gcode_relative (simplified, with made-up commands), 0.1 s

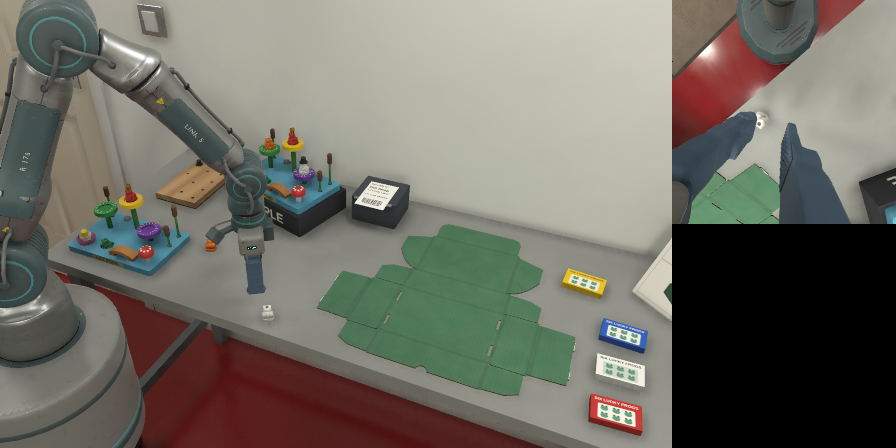R 348 -279 94, 5 4 -100, 80 59 7, 35. Base. Camera -438 -874 901, 73 37 -57, 45 -89 -1

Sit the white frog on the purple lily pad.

G91 G1 X-1.0 Y-6.1 Z-1.8
